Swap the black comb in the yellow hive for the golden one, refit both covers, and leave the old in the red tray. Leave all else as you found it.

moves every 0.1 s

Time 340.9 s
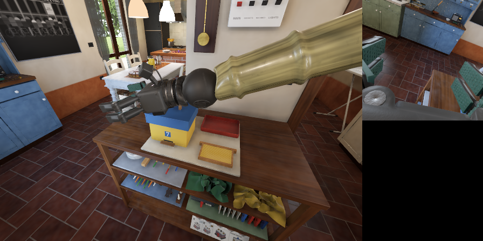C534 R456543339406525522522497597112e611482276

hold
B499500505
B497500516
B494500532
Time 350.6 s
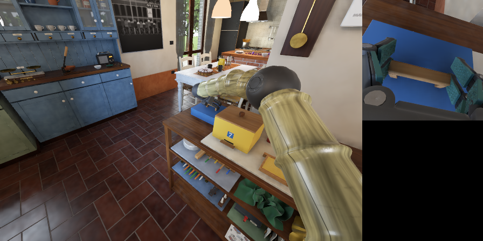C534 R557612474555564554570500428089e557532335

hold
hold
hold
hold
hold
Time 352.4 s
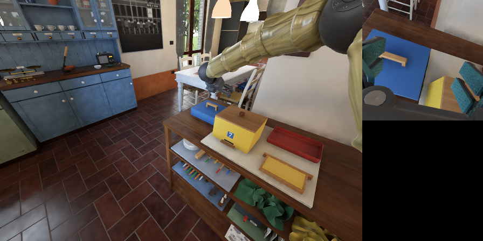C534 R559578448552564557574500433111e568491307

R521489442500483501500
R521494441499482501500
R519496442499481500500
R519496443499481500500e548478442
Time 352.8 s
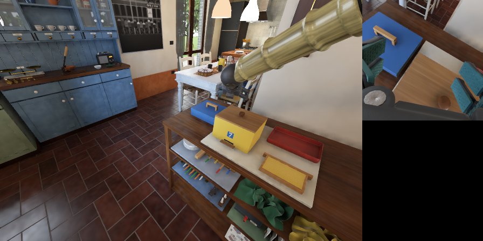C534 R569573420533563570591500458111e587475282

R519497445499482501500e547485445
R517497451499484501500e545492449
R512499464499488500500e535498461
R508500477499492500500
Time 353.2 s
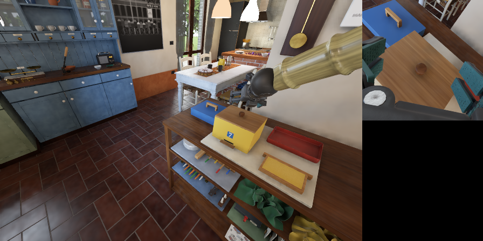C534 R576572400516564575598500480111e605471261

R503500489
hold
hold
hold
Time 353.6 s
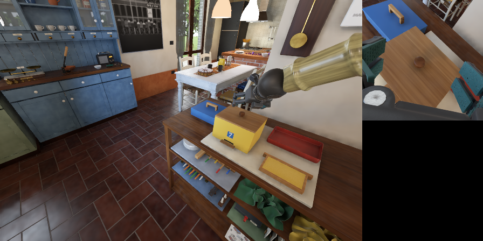C534 R577572397513564575599500483111e608471257

R501507505500500500460
R502513509500500500460
R503519514500500500460
R504521516500500500460
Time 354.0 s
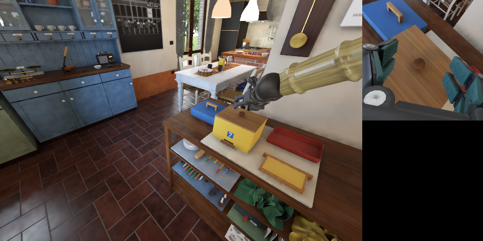C534 R578577400513564575599500483072e609474263

R504522516500500500479
R504521515
R503518513
R502513510
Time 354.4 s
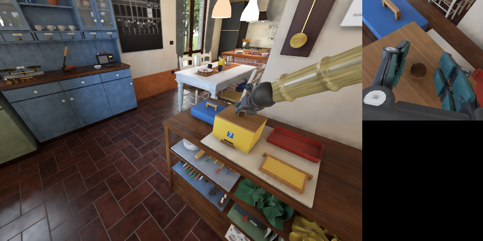C534 R580585406513565575599500483052e612480272

R501506505
R500502501
hold
R500500499500500500460
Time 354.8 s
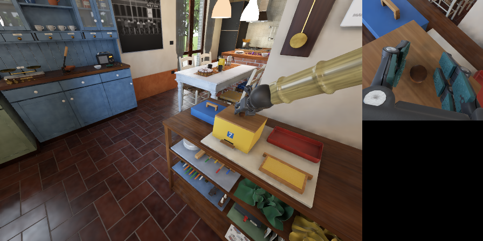C534 R580588408513564575599500483052e612481274

hold
hold
hold
hold
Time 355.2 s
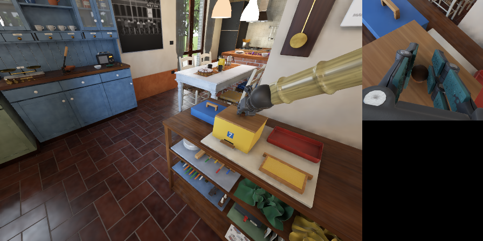C534 R580588408513564575599500483026e613481273

hold
R498489501
R494480503
R482479506
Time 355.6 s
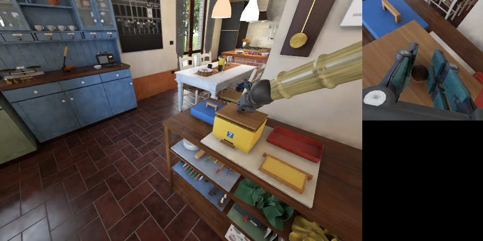C534 R578583409513565575599500483026e610479272

R470484512e471490509
R457491519e464493520
R447497523e461499527
R443499524e459503529
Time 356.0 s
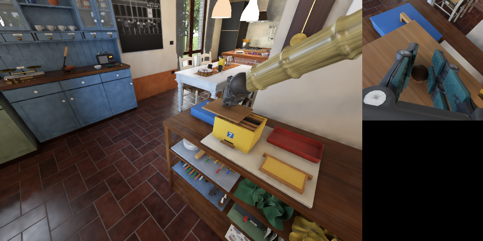C534 R559580417513565575598500483026e595476280

R443499524e459505528
R443498524
R443499524
R446504523
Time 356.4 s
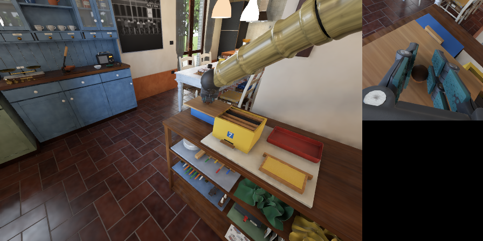C534 R534580428513565575598500483026e578479292

R453511521
R466525515501500500500e468516525
R479540509e474518524
R491553504e484522525
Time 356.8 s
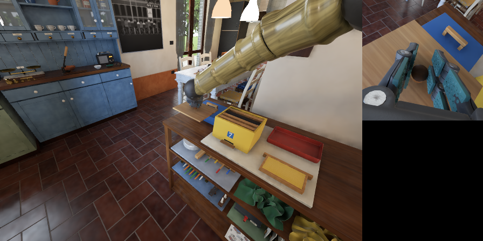C534 R520593434514564575598500483026e565487304

R500559501500500500500e492525526
R502557499e497527525
R501550499e500526522
R500537499
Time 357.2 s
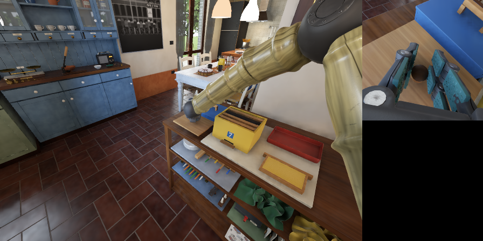C534 R520617434513564575598500483026e563498314

R500525499
R500517499
R500514499
R500507499
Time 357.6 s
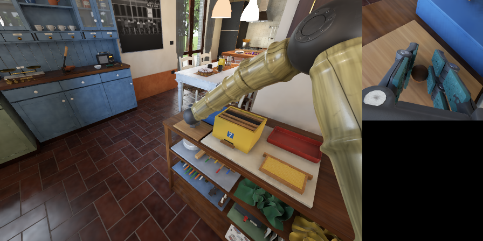C534 R520625434513564575598500483026e563504319

R500502499500500500530
hold
hold
hold
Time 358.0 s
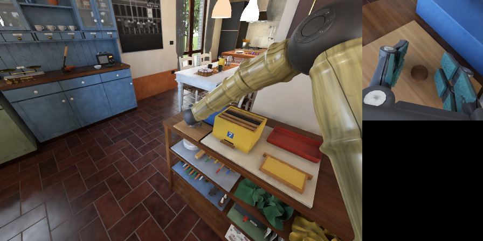C534 R520625434513564575598500483056e564504319

hold
hold
R500490498
R500479495
R501464492497498499500e497473479
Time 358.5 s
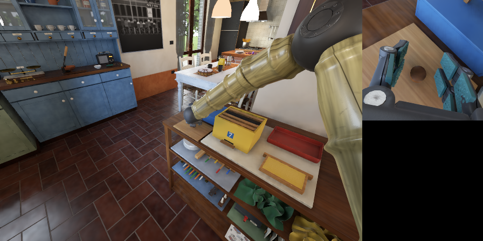C534 R520621433513564575598500483056e564501316

R504455491495495498500e499466472
R507457492492492498500
R510464494490490498500
R511468496489489497500
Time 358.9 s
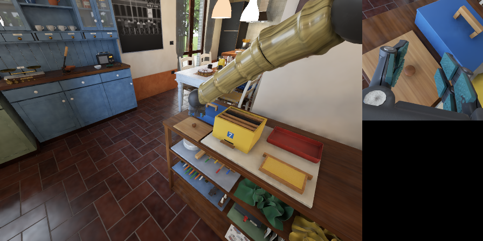C534 R523603430508572569600495494056e567489306

R512468496489488497500
R515467494488487497500
R518467493487486496500
R525470492485485496500
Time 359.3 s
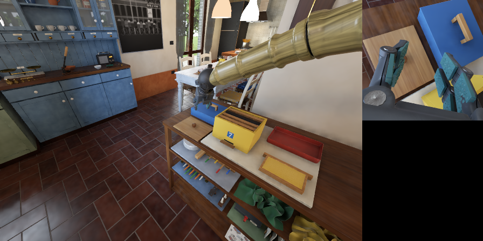C534 R529588427501582557599490514056e590492302

R536475488483483495500
R547484484482481495500
R555496482482481495500
R558506481482482495468
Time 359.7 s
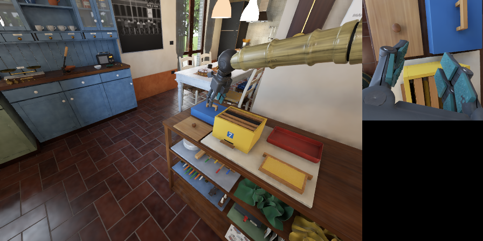C534 R548581421496594534590489542056e612503300

R558511481483483495500
R556511481484484495500e524517496
R553510482485485495500
R544509485487488495500
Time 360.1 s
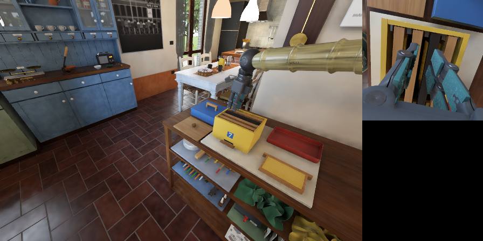C534 R572585413497599510577496564024e624511298

R532507490491491496500
R520504493494495497500
R509502496497498498500
hold
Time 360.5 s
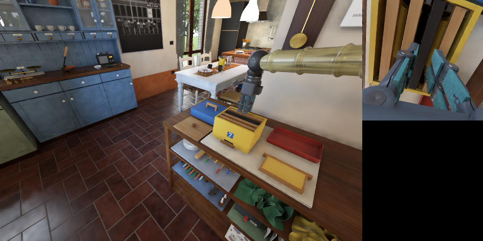C534 R582587409500600500570500571024e627514297

hold
hold
R501507500
R502514501
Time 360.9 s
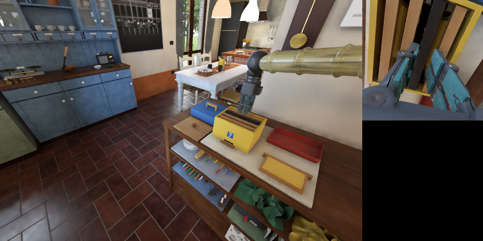C534 R582588409500600500570500571024e627514298

R502516501
R501514500
R500511499
R500510500
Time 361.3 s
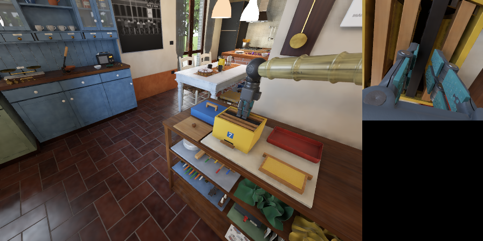C534 R583595409500600500570500571024e628517299

R500510501
R499509500
R499506500
hold
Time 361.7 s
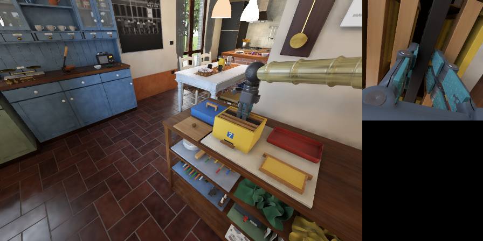C534 R583598410500600500570500571024e628518299

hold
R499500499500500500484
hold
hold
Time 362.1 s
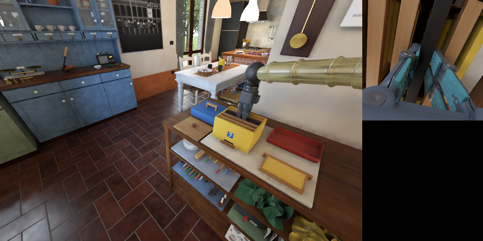C534 R583598409500600500570500571019e628518299

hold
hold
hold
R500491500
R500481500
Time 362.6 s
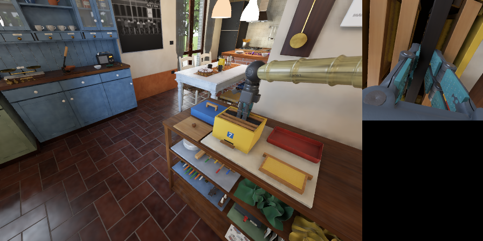C534 R583597409500600500570500571019e628518299

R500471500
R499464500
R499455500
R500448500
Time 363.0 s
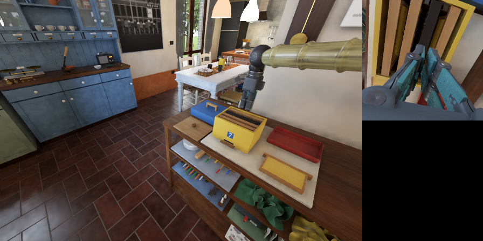C534 R583579410500600500571500571007e626512297

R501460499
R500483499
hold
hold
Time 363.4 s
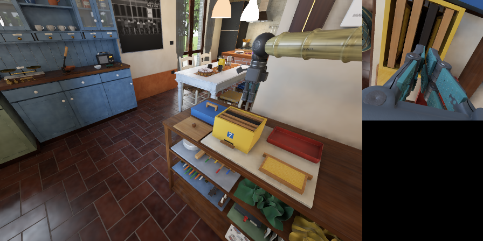C534 R583572409500600500571500571007e624509295

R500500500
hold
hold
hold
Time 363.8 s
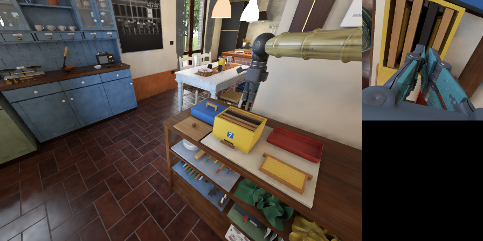C534 R583572409500600500571500571007e624509295

R499510500500500500518
R499522499
R499536500
R500543501
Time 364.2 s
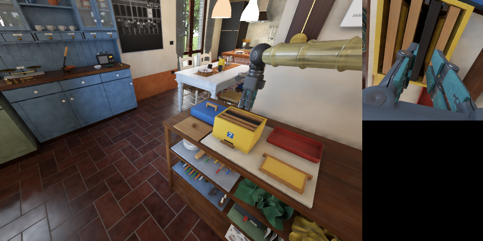C534 R583583409500600500570500571025e626512297

R499537500
R499527500
R499519499
R499514500
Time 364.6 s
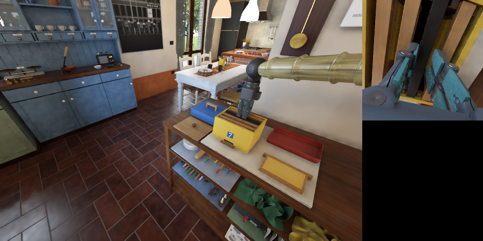C534 R583595409500600500570500571025e628517299

R500513500
R500512500
R500507500
hold
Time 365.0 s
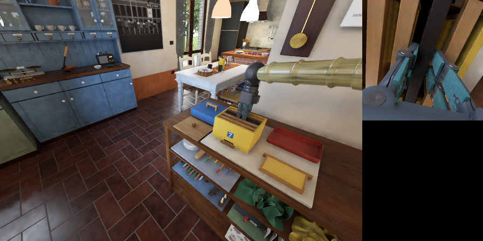C534 R583599409500600500570500571025e629519299

hold
R499499500500500500483
hold
hold
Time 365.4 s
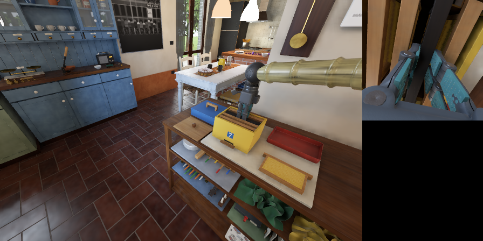C534 R582599409500600500570500571019e629519299

hold
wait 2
R500491500
R500482500
R500471499
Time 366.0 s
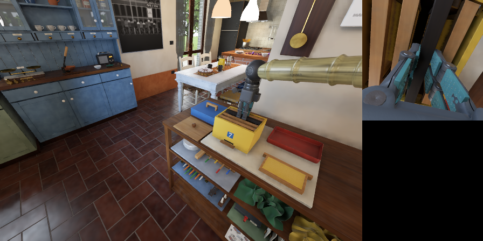C534 R583595409500600500570500571019e628518299

R499464499
R499453500
R500447500
R502451499
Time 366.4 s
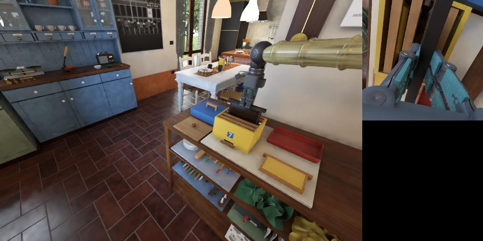C534 R583576409500600500571500571019e626511296

R505461497502500498500
R517477493505500495500
R529491487508500492500e514485472
R542500482511500490500e522485462
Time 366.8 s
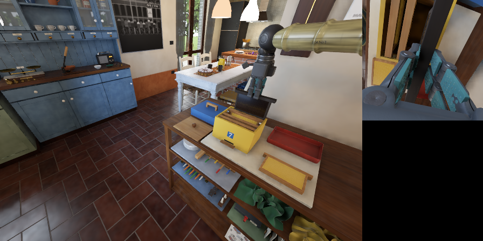C534 R588565407505600505570493571019e628505288

R552504479513500487500
R555506477514500486500
R555506477514500486500
R555505477514501486500
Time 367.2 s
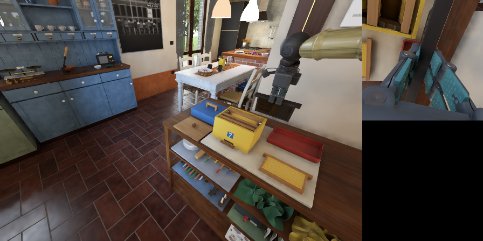C534 R613567397526592527565462566019e640501268

R556506477515501485500
R555508477515500485500
R552512479514500486500
R542524484511501488500
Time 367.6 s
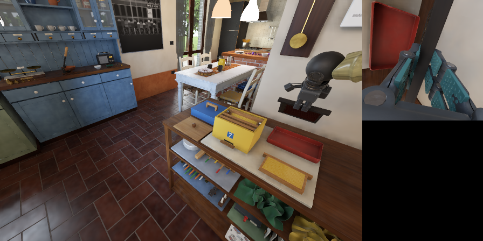C534 R635570388543579544555438556019e651502248

R530538491509501490500e518519488
R517550498506500493500
R508557502504500496500
R504554503503500497500
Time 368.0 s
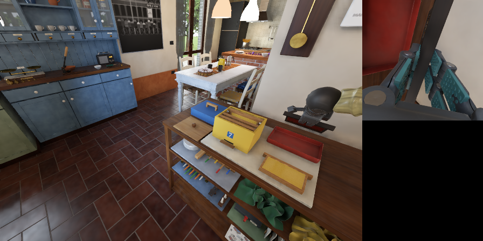C534 R647591385553566553547425547019e657510248

R502547503502500497500
R500535502502500498500
R500524501
R500517500
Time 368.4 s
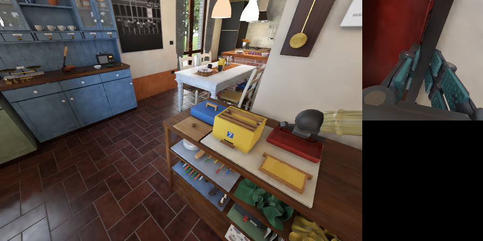C534 R648607386554563555544423545019e658517254

R500512500
R499507500
R499502500500500500510
R499501499500500500507
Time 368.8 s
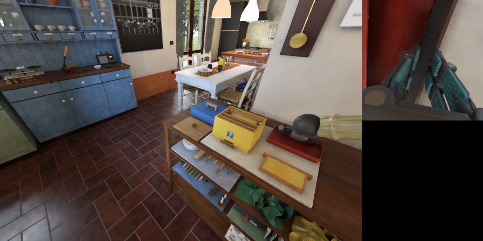C534 R648611386555563555544422545019e659518256

R500503499500500500505
R499506499
R497508498500500501507e503506501
R496510497498500503500e503506501
